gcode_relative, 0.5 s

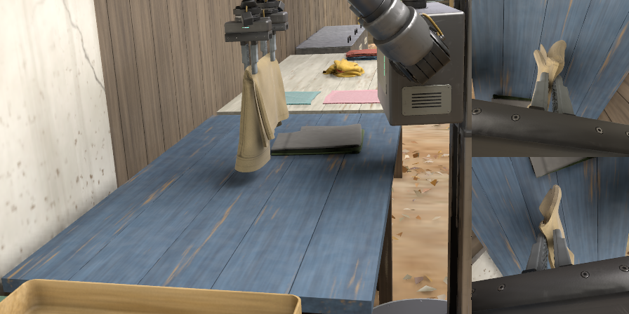R 439 -69 319, 0 0 -100, -99 15 0, 11. L 470 140 319, 0 0 -100, 99 -14 0, 8. Base. Camera 296 1840 580, 13 -95 -27, -99 -11 -7

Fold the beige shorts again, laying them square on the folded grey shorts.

T1 G91 G1 X0.0 Y0.0 Z0.0 A0.0 B0.0 C0.0 S5.4
T2 G91 G1 X0.0 Y0.0 Z0.0 A0.0 B0.0 C0.0 S5.1
